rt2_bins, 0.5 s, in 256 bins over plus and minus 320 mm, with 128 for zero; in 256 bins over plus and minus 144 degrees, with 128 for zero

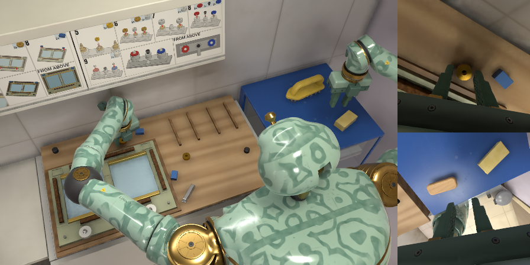R 400 -366 1059, 0 0 -100, -25 -97 0, 28. L 628 303 877, 20 5 -98, 26 -96 0, 35. Base. Camera -158 325 1938, 55 -21 -81, -35 -94 1

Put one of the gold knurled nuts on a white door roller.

0 128 128 128 128 128 128 189 128 128 128 128 128 128 254 128 128 128
